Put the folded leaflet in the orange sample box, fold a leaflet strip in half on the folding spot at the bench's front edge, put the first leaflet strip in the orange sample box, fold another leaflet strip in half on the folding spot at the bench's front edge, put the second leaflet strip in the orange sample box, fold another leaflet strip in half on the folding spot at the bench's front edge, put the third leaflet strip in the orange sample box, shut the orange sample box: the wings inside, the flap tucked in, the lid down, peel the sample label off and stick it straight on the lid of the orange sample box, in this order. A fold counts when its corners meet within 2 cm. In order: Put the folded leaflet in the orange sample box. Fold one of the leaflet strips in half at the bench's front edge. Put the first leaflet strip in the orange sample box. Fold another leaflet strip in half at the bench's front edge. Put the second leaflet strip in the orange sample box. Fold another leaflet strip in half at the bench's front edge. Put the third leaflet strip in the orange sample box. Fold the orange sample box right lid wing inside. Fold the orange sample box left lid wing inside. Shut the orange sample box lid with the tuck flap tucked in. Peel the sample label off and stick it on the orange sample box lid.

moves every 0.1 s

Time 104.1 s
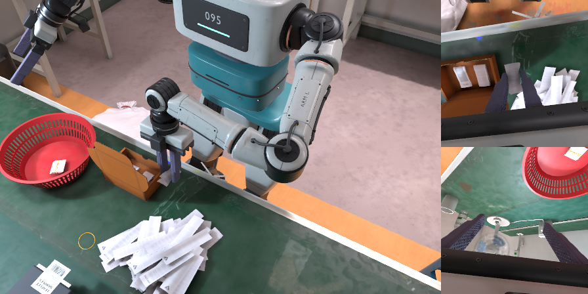C548 R362652461431570480528500404128e397615548 L468700403496600491586499450026e533643372

L454500524
L455500523
L455499523
L457499522
L465500517
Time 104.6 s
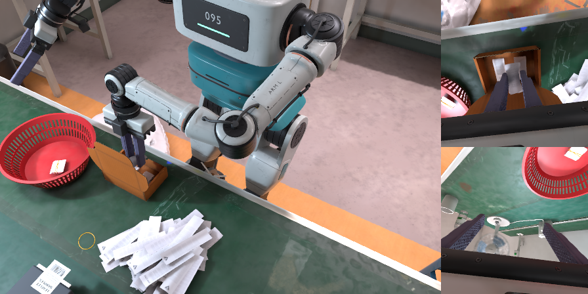C548 R362652461431570480528500404128e397615548 L441700417496600491587499450026e509640386

L475500512
L487500506
hold
hold
hold
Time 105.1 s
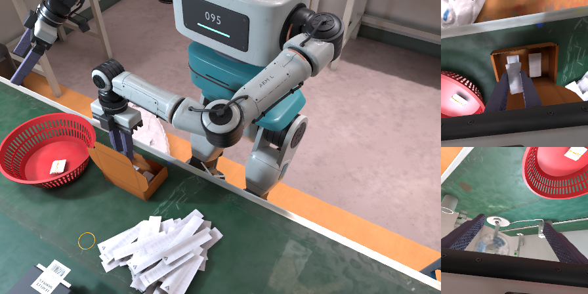C548 R362652461431570480528500404128e397615548 L435700420495599491586500450026e504639391

L500510500500501500500e502509502
L500519500
L499523500
L499522499
L499521499
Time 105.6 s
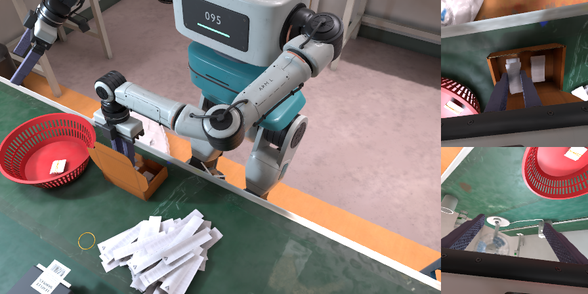C548 R362652461431570480528500404128e397615548 L434708420495599491586500449026e505644393

L499518498500500501514
L500511499
L500503500500500500500
L500500500
hold
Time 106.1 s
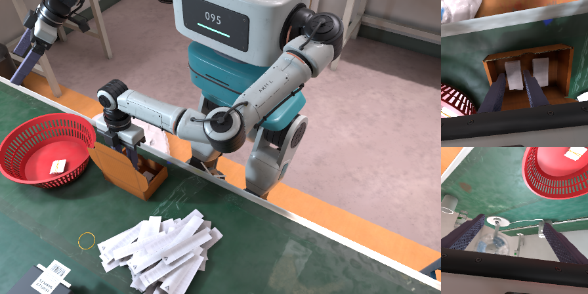C548 R362652461431570480528500404128e397615548 L434714420495599491586500449040e505646393

hold
hold
hold
L500498500
L500487501
L502474502
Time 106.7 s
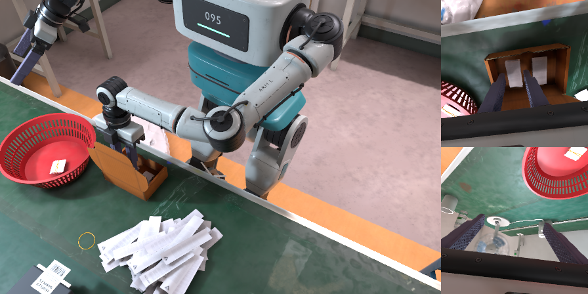C548 R362652461431570480528500404128e397615548 L434712420495599491586500449040e505645393

L509464500503497499500
L517462495507493498500
L529475487512488496500e523502477
L539490480517483494500
L543497476520480493500
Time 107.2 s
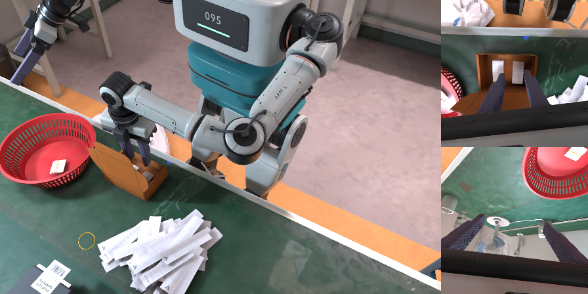C548 R362652461431570480528500404128e397615548 L449697414500599511595503469040e515643382

R501500499500500499460 L542498476521479493500
R507505494499503495460 L538500479521477495500
R515511487499507490460 L533502482521476498540
R524517479498512484460 L526504484521476501540
R532522473497515479460 L520506487521476503540
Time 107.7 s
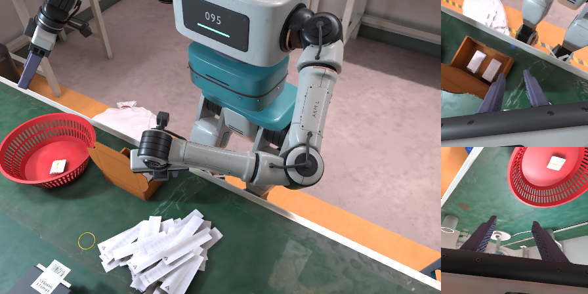C548 R371658454443581486515493401067e393613538 L466698403490587548599504514040e544653372

R536524470497517476460 L515507489520475504540
R537524469497517475465 L512507489520475505540
R537524468497517475500e495498461 L508507491519475507540
R538524467497517475500 L504509494518475508540
R538522467496517475500 L499511498517475510540
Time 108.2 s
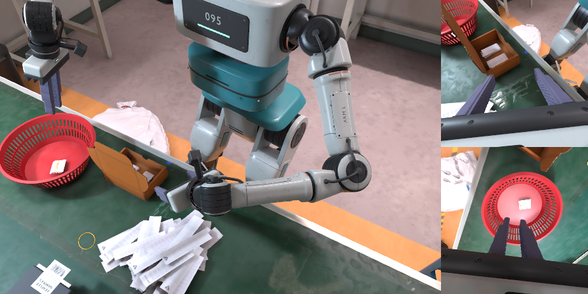C548 R389670438479598494480490402022e388612515 L471701399456565562583503555086e572664377

R538522467496516476500 L495512500515475512540e542522531
R536520468496516477500 L493511502513477512521e535521533
R533518470496515478500 L493510502512480512500
R525514477497511483500 L494508501508485509500
R516509485498507489500 L496505501505491505500
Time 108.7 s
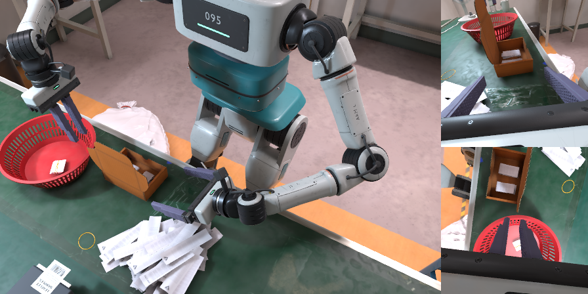C548 R408681421520597488450500413022e389619504 L468707399421537549553500585128e590674393

R508504492498504495500 L498502500502496502500
L500501500
L501500501500500500500
hold
R500501500 L499501501
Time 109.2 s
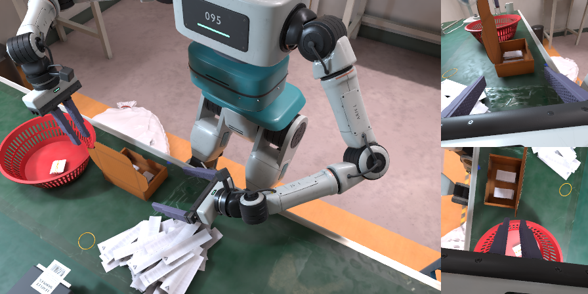C548 R409681420522597487448500415022e389620503 L468708399420536548551500586128e591675395

R501507498500499500500 L491504505
R503513496500498500500 L483508510500499500500
R504518496 L477511514
R505519497 L474512516500499500500
R504518498 L478510514
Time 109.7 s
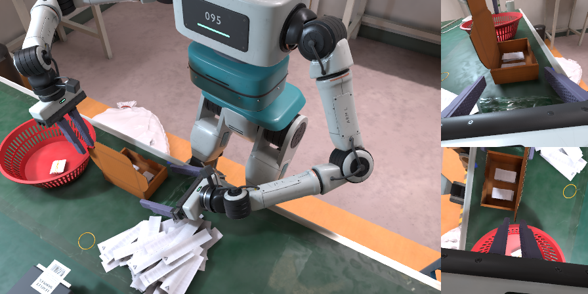C548 R411689418522597487450500414022e389623501 L457713406420536547551499586128e583679396

R503516498 L485507510
R502509499 L492504504
hold
R500500500 L500500500
R500500500500500500478 L500500500500499500471
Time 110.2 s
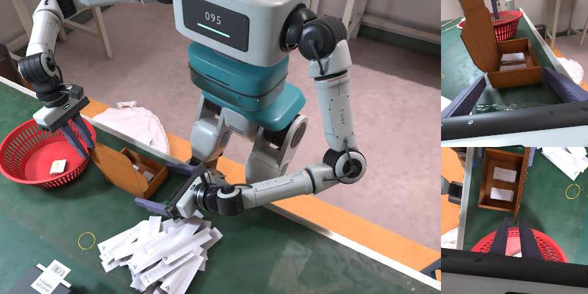C548 R412693418522597487450500414022e389625501 L454714408419536547550500586128e580681397

hold
L501500500500500500500
hold
hold
hold
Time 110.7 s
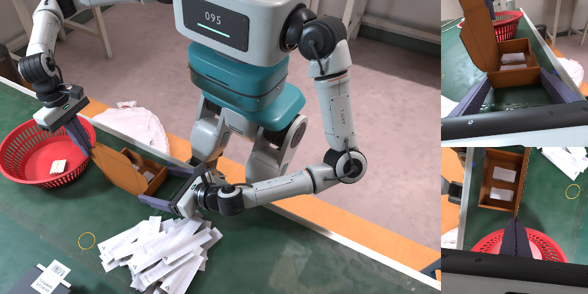C548 R412693418522597487450500414001e389625501 L454714408419536547550500587103e580681397

hold
hold
L500500500500500500495
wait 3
R501500501500505500500
R502500502500511500500
R504500504500519500500
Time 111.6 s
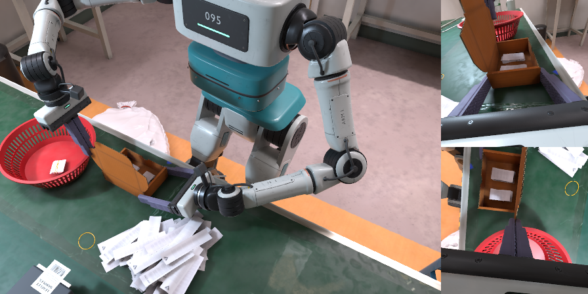C548 R412693418521597485443500418001e389625502 L454714408419536547550500587103e580681398

R505500505500527500500
R507500506500531500500
R508500505500533500500
R508500504500534500500
R509500503500534500500e500497500
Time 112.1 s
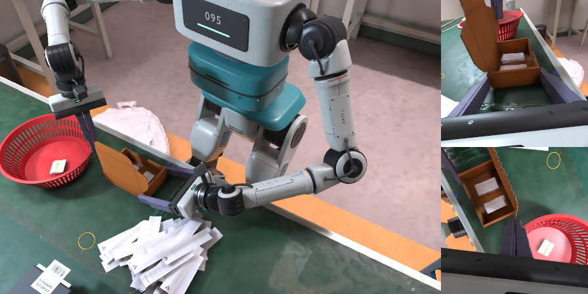C548 R416693421509597476407499463001e388625509 L454714408419536547550499587103e580681398

R509501502500535500500e500498496
R509501501501535500500e500499490
R509501500501534499500
R509500498500534500500
R509500497500534500500
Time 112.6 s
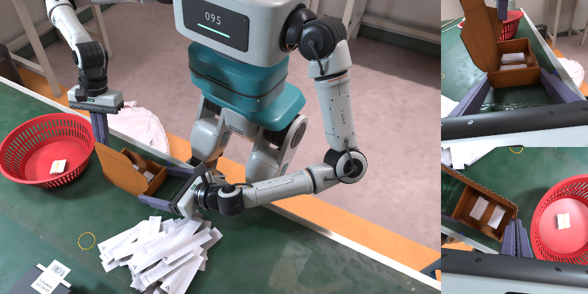C548 R421693421493596475404500527001e389624503 L454714408419536546549499587103e580681398

R509500496500534500500
R508500495500535500500
R507500494500535500500
R506501492500534500500e510501468
R505500492500533500500
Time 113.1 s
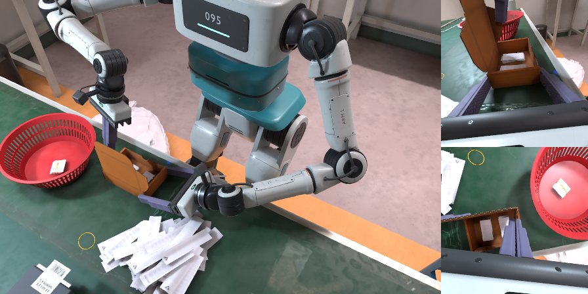C548 R426693418479597484440500580001e393626487 L454714408419536546549500587103e580681398

R504500493500530500500 L500500500
R503500494500526500500
R502500495500519501500
R501500498500510501533
R499500504500500500500
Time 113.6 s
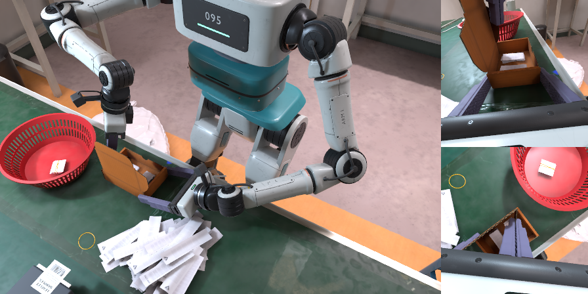C548 R427693415475597495478500597001e397628477 L454714408419536547550500587103e580681398

R497497511500493500500
R498489513500491500500
R501478512500493500500
R508465507500496500500e497480502
R509458504500498500511e500467496 Le500499499
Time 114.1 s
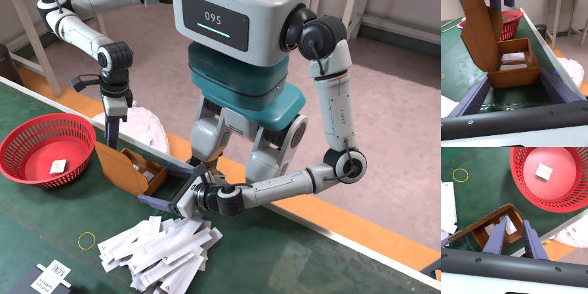C548 R428686421476597491467501594034e394623482 L454714408419536547550500587103e580681398

R503463501500500495500e497471506
R492474500500501490500
R482487498499502486500
R477496496498502483500
R474500495498502482500
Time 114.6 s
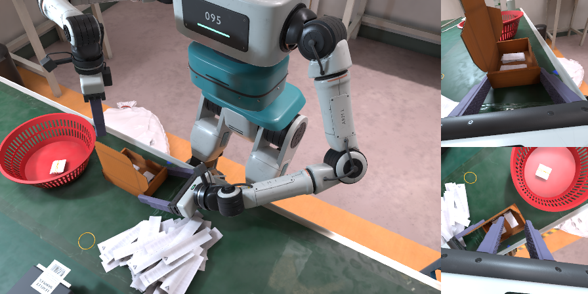C548 R423671420495599489469509595045e391617492 L454714408419536547550500587103e580681397

R474500494498502483500
R474500494497502483500
R476503495497502484500
R486515494498501488500
R498530493499500493500
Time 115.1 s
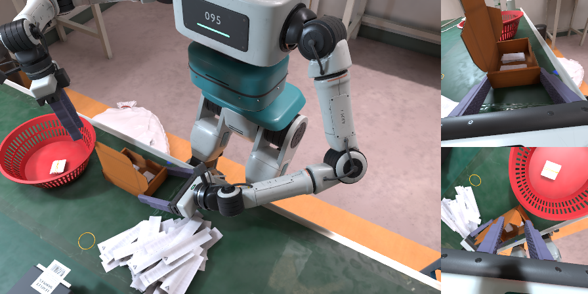C548 R410672417523596485476521595045e389623501 L454714408419536547550500587103e580681397

R507538493
R511539493500501500500
R514535495
R515529497
R514518500501504500500
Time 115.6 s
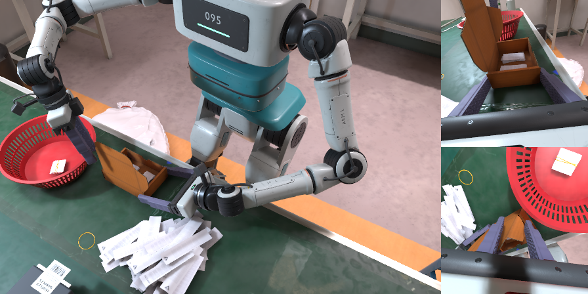C548 R416693414527595485477522595045e390631499 L454714408419536547550500587103e580681397

R512508501502508499500
R508503500503513498500
R504503499505518497500
R503503499506520497500
R502503498506520497500
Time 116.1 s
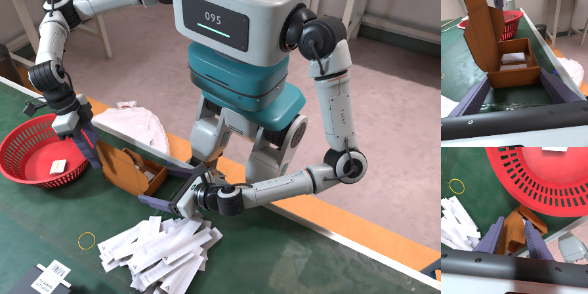C548 R420696414527595485505514599045e391633498 L454714408419536547550500587103e580681397

R502503497505520497500
R502504497505520497500
R502504497506520497500
R501503497505519497500
R501502497504515497500e500497498
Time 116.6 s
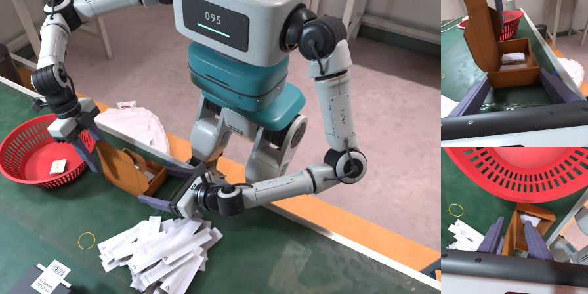C548 R421698412526595485542503591045e391633497 L454714408419536546550500587103e580681397

R501502498503510498460
R500501498501505499460
R500500499500501500460
hold
R500500499500500501467
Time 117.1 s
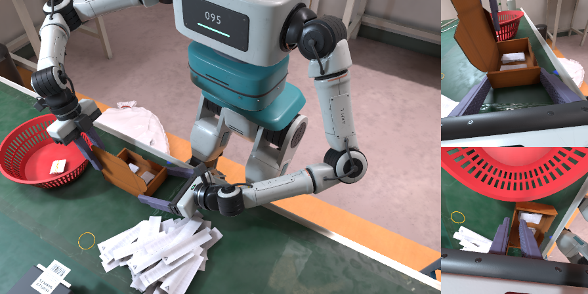C548 R421698412527595485550500587011e391633496 L454714408419536546549499587103e580680397

hold
hold
R499500500
hold
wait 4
R499500499499501500540
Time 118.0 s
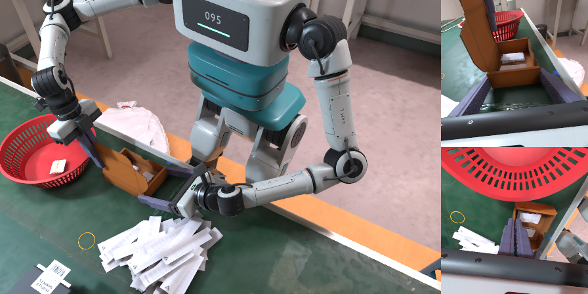C548 R421698412527595485550499587003e391633496 L454714408419536546549500587103e580680397

R499500499499501500540
R499500499499500500540
R499500499499500500540
R500500499500501500540
R501500500500501500540
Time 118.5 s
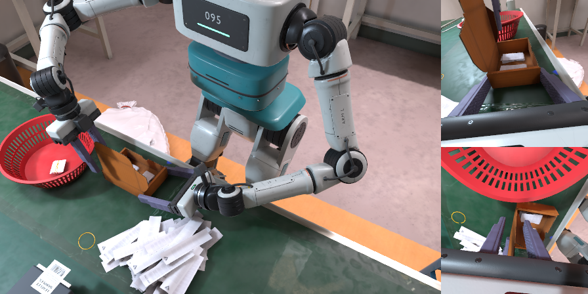C548 R421698412527595485550500587043e391633496 L454714408419536547550500587103e580680397

R501500500500500500540
R500500500500500500538
hold
hold
R498493501
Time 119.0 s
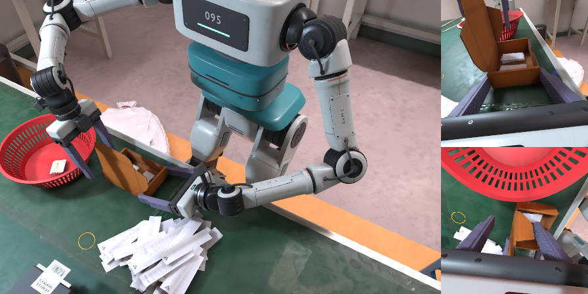C548 R421698412527595485550500586085e391633496 L454714408419536547550500587103e580680397

R495482503
R492471505
R491464506
R500466500502500504475
R518477490505500509500
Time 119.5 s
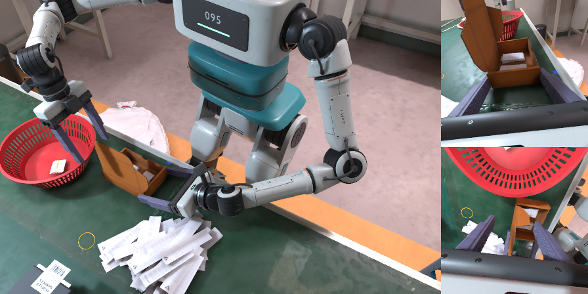C548 R419683413525596485550500586085e390626497 L454714408419536547550500587103e580680397

R533488482507499512500
R539494478508500513500
R540496477508500513500
R540497477508500514500
R540498477507500514500
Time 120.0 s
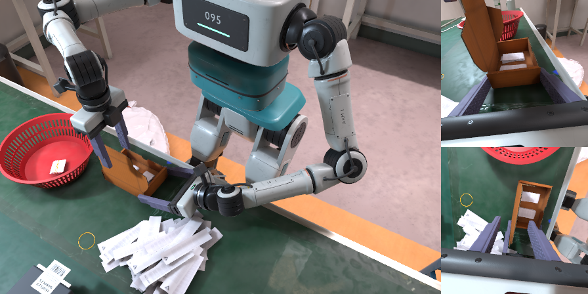C548 R439679402501600500550500586060e403619467 L454714408419536547550500587103e580680397

R540499478507500514500
R538504479507500513462
R534512481507500512500
R523518487505500509500
R507523496
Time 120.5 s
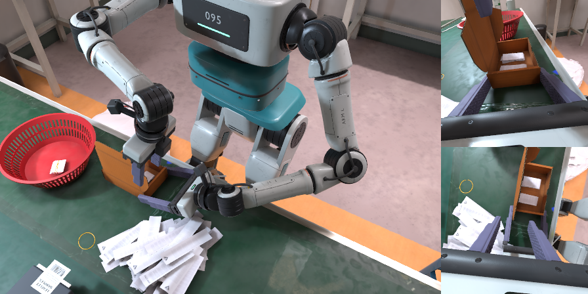C548 R457683391478597514551499586054e429616444 L454714408419536547550500587103e580680397

R497524501
R494522503
R497515502
R499507501
hold
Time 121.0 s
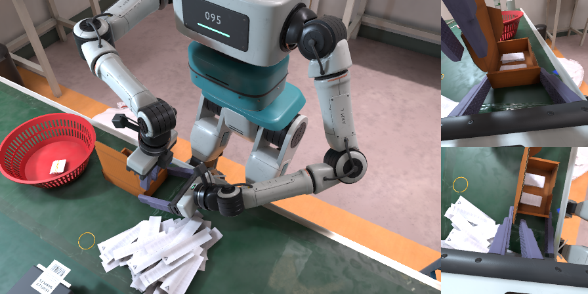C548 R456693392478597513550500586022e428621444 L454714408419536547550500587103e580680397

hold
R500500500500500500478
hold
hold
hold
hold
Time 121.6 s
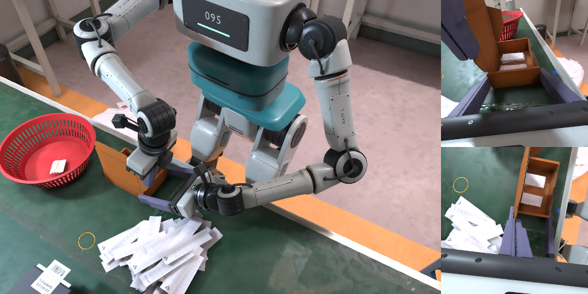C548 R456693392477597513550500586001e428621444 L454714408419536547550500587103e580680397

hold
hold
hold
R501500502500494500500
R501500503500488500500
R502500506501481500500
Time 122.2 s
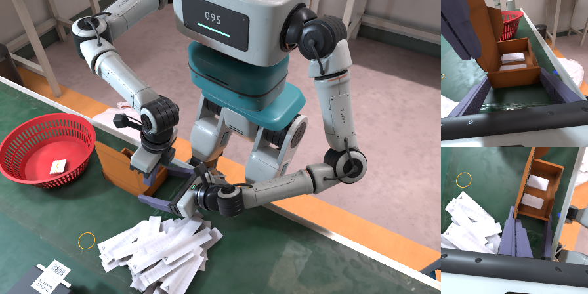C548 R456693393476597510542501591001e427621445 L454714408419536547550500587103e580680397

R502500508501474500500
R501500509501469499500 L500500500
R500500510501467499500
R499500510501467500500
R499500510501467500500
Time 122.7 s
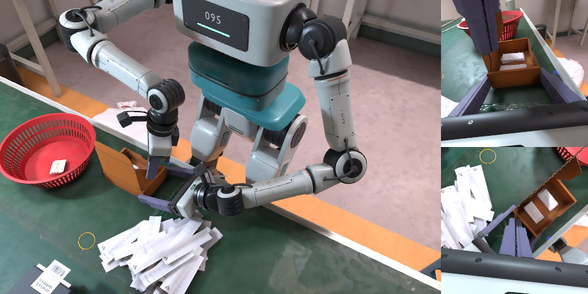C548 R457693398474596494479501598001e419618450 L454714408419536547550500587103e580680397

R497500509501467500500
R496501509501466500500
R495501508501466500500
R494501507501466500500
R493501506501466500500
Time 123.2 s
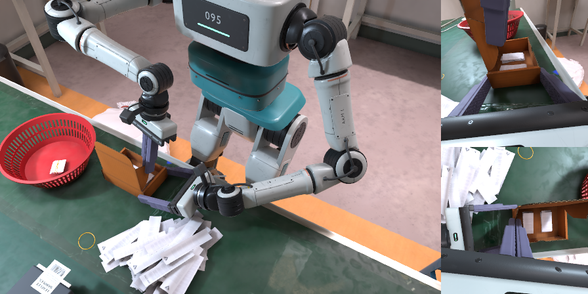C548 R454693403483596479424500565001e408617460 L454714408419536546550499587103e580680397

R492501506501467500500
R491501505501466500500e483495523
R491501503501466500500
R491501502501466500500
R491501501501466500500
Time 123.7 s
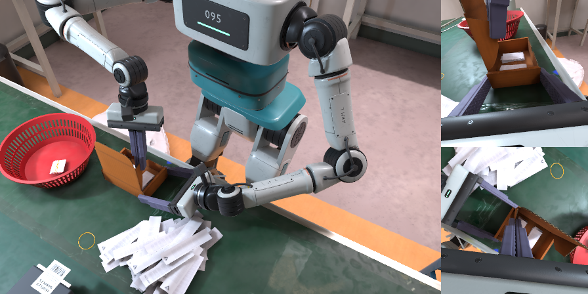C548 R449692405498596474400500506001e399615473 L454714408419536546550499587103e580680397

R492501500501470500500
R493501499501474500500
R495501499500481500500
R498501500500490500533
R505500501500500500500
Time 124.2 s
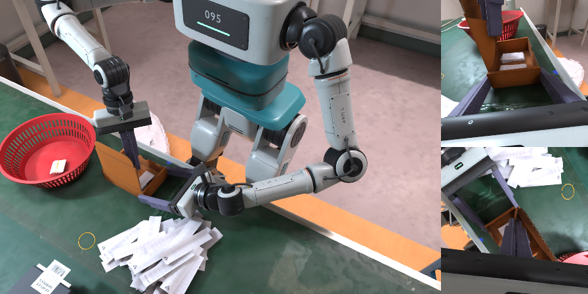C548 R446692404507596475404500471001e395616480 L454714408419536546550500587103e580680397

R511498503501507500500
R513489506501508500500
R512478508500507499500
R503466510
R499458510501501500511e499474509
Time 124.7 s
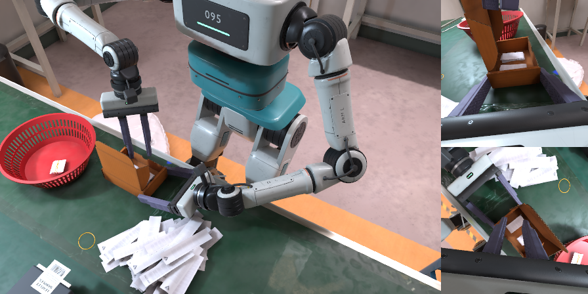C548 R450681408504597474402500483043e396611479 L454714408419536547550499587103e580680397

R500462502505500503500e507473494
R504473492509499506500
R507487483512498508500
R508496477513498510500
R509499475514498511500
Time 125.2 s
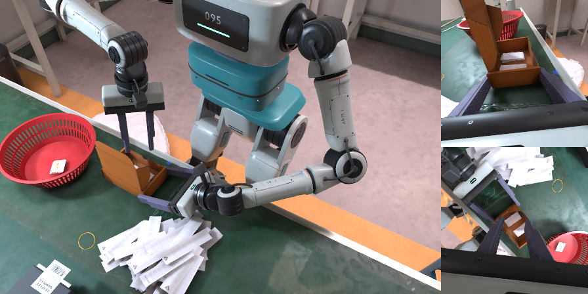C548 R453671401491599493403490479045e407600464 L454714408419536547550500587103e580681397

R509499475514498511500
R509500475513499511500
R507502477512499510500
R501515485509499508500
R495530494504499505500
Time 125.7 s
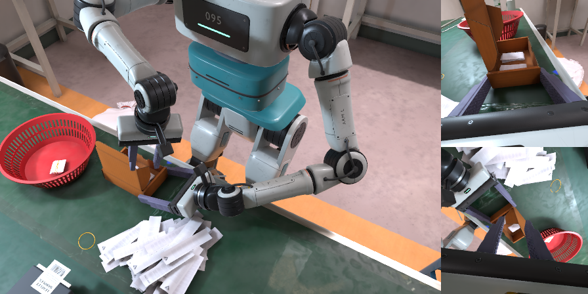C548 R456675391474595516406479473045e433602444 L454714408419536547550500587103e580681397

R490538501501499502500
R488539505
R488536508
R490529511
R493518512500496499500
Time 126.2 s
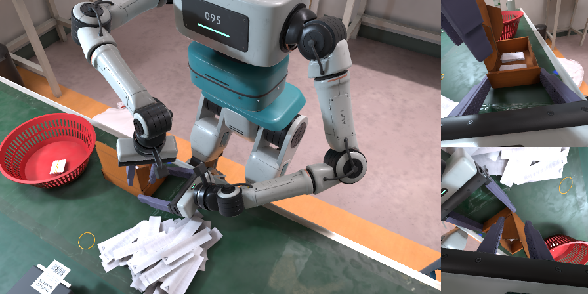C548 R450694395473595516407478472045e429612444 L454714408419536547550500587103e580681397

R494508511502492499500
R496504508504487498500
R498503504505482497500
R498503501506480496500
R497503501506480496500
